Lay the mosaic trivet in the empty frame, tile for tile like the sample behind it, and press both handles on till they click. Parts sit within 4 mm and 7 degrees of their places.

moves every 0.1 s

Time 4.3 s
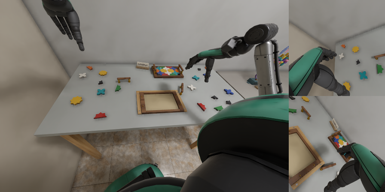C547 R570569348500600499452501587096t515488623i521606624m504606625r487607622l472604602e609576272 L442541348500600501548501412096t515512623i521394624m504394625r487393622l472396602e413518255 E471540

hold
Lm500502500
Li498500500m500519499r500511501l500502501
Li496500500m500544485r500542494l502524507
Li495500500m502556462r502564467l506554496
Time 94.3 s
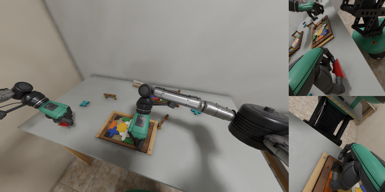C541 R500611296501600500465500406023t516520607i516573607m506544574r490540564l478540557e576563283 L400612317499600499402499520024t516481607i516426607m507456568r490460561l479460555e375542247 E506533

R551490521500535501500r500500502l500500502e560493476 L550480489500502500500
R559491525500540500500e563493467 L557487488500503499500t501490497m500500497r500499497l500500498
R562493526500542500500l501500501e559493461 L560493487500503499500
R562496526500543500500e553492457 L560498487499502499500m500500497l500499498
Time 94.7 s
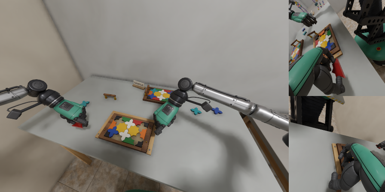C541 R526608307500600500417500444024t517520607i516574607m506544574r490540566l479540559e601560270 L424607311498600500403498524024t516480607i516426608m507456565r490460558l479460552e374541245 E506533

R561498526500543500500e545491456 L560499487499502499500
R561499526500543500500e537489457 L560501487500503499500m500499498r500499499l500499499
R562500526500543500500e530489458 L560503487
R562500526500543500500e524488461 L558507487500502499500
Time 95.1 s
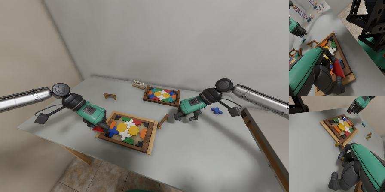C541 R552607319500600500400500506024t517520607i516574607m506544574r490540566l479539559e618555251 L450608306499600500404499527025t516480607i516426608m507455563r490459557l478459551e376541252 E506533

R562500527500543500500e519487465 L553512488500502499500r499499499l500499500
R562501527500543500500 L541515491500502500500
R561501527501543499500 L528515494
R561504526501543499500 L514510497
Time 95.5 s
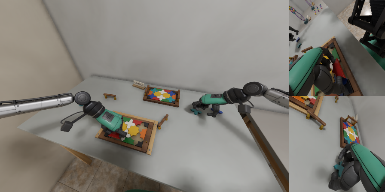C541 R579608330500600500425500566024t517520607i516574607m506544574r490540566l479539559e624551238 L466614302498600499405498530025t516480607i516426608m507455563r490458556l478458551e381542263 E506533

R560506526500543500500 L504503499
R558510525500542500500 L500500500500500499500
R554512524500538499500
R542515519500530499500
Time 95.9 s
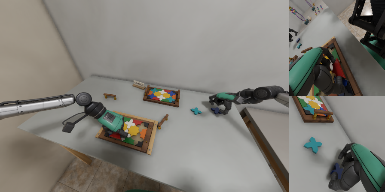C541 R604612341500600499475501597024t517520607i516574607m506544574r490540566l479539559e625550236 L466614302499600500404499530025t516480607i516426608m507455563r490458556l478458551e381542264 E506533

R528515513501520499500
R513510507501510498500
R503504502500503499500
hold
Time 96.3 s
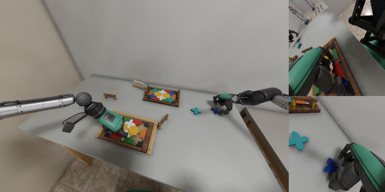C541 R610616343500600500488500599024t517520607i516574607m506544574r490540566l479539559e625551237 L466614302499600500404499530025t516480607i516426608m507455563r490458556l478458551e381542264 E506533

R499500500
R499500500500500499500
hold
R499503500 L499501500
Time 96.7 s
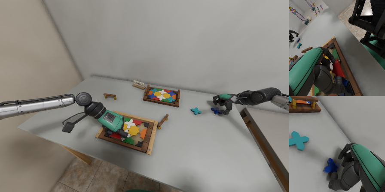C541 R610616343501600500489500599024t517520607i516574607m506544574r490540566l479539559e625551237 L466614302499600500404499530025t516480607i516426608m507455563r490458556l478458551e381542264 E506533

R499508500 L498504500500501500500
R499512500 L499505500
R500511500 L500504500500501500500
R500508499500499500500t500506500i500495501 L500503501
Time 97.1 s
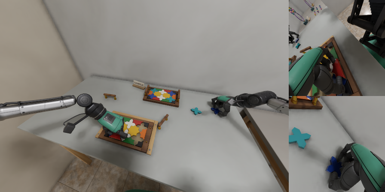C541 R609620343501600500488500599024t517520607i516574607m506544574r490540566l479539559e624553238 L466616302499600499405499531025t516480607i516426608m507455563r490458556l478458551e382543264 E506533

R499504499 L500503500
R499502500 L500503500t500495499i501505499
Ri501495500 Lt500501500i500501500
Rt500496500i501494500 Lt499501500i500499500
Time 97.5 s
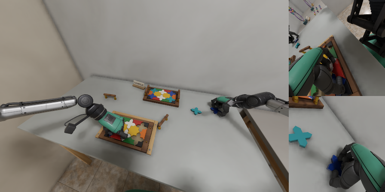C541 R609621343501600500488500599016t517525607i517569609m506544574r490540566l479539559e624553238 L466617303499600500405499531026t516481607i516426608m507455563r490458556l478458551e382543265 E506533

Rt500498500i500498499 Lt499502500i500498500
R500496500t500503498i500496497m500500498r500500498l500500499 L500496499t498502501i499497500
R500489500t501509497i501495496m500500497r500500497l500500497 L500488499t500502501i499497500m500501502r500501501l500501501
R494483498t501510497i501493497m500500497 L495483504500497500500t501501500m500501506r500503503l500500503
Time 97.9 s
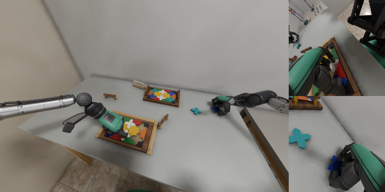C541 R609618343501600500488500599016t517524606i517568607m506544572r490540564l479539557e624553238 L466614303499600500405499530029t515483608i516423608m507456564r490459557l478458552e381543264 E506533

R483479495500499500500t501510497i502490497m500500497r500500497 L488484510500492500500m500502507r500501506l500501504
R467479491499497500500m500500497r500500497l501501498e502491498 L477487519500484500500t501497499i500501500m500500509r500501509l501502507
R450481488500495500500m500500497l501501498 L466489529500476500500t501494499i501505499m500500505r500499506l501502505
R439484485500494500500m500500497r500500497l501501498 L458491536500470500500t500498499i500501499m500499504r500500504l501502504
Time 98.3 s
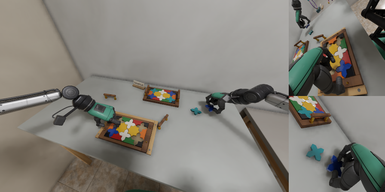C541 R592610339501600500482500598016t517524607i518568608m506544568r490540561l479540555e625550237 L454609313499600499400499502024t516480607i516425607m507456573r490460565l479460558e378541257 E506533

R434488483499494500500m500500497l500500498 L454493539500467500500t500496499i500504499m500500501r500499500l501500501
R432493483500493500500m500500497r500501497l500500498 L453496541501467500500t500501500i500500501m500500501r500500501l500500501
R431497484500493500500 L453498541501467501500
R432499484499493501500m500501497r500501498l500501498e490507524 L453500540500466501500
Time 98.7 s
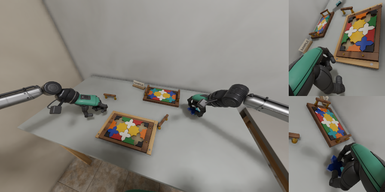C541 R562607332502600500473500596016t517524607i518568608m506544565r490541558l479540553e623552242 L434607330499600499411499454024t516480606i516426608m507456574r490460566l478461560e375541249 E506533

R432500483499493501500e486509528 L452500541500466500500t500501500
R431500483500493500500r499501499e482511531 L452501541501467500500
R431500483500494500500e478513534 L453503541501467501500
R432501483500494500500e473514536 L454507540500467501500
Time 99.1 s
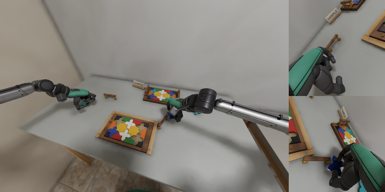C541 R533608325502600500464501593017t517524607i518568608m506545563r490542557l478541551e616557255 L413609348499600498445498416024t516480606i516426608m507456574r490460566l478461560e375541251 E506533

R432504483500493500500r500501499e467516537 L456511539500468501500e506498518
R433506484500493501500e462516535 L463514533501473501500e507497519
R436509484500494501500e459516532 L473516524501480501500
R446510486500495500500e462514525 L484514514501488501500
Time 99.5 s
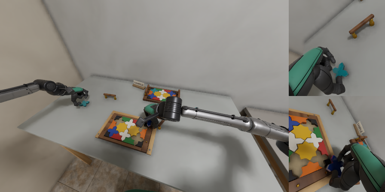C541 R504611317501600500455501589017t517524607i518568608m506545563r490542556l478541551e600563270 L399615360499600498479498402024t516480606i516426608m507456574r490460566l478461560e378541258 E506533

R461512490500496500500e470512516 L494507506
R477509493e482508508 L500501501
R491504496
R499501499
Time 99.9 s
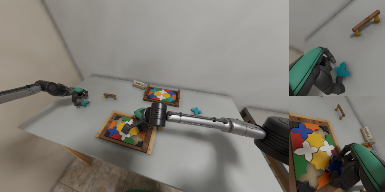C541 R495614315501600500453501588017t517524607i518568608m506545563r490542556l478541551e591567275 L398616361499600499480499402024t516480606i516426608m507456574r490460566l478461560e379541259 E506533

hold
hold
R501500501500498500500 L500506500
R502501501500497500500 L500512500
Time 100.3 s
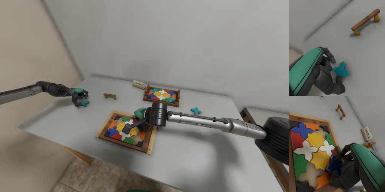C541 R496614316501600500451500587017t517524607i518568608m506545563r490542556l478541551e591567275 L398617361499600499480499402024t516480606i516426608m507456574r490460566l478461560e379541259 E506533

R502502501 L500512500
R502504500500499500500 L500509500t500498500i500503500
R501505500 L500505500t500496500i500505500
R500505500 L500503499i500505500
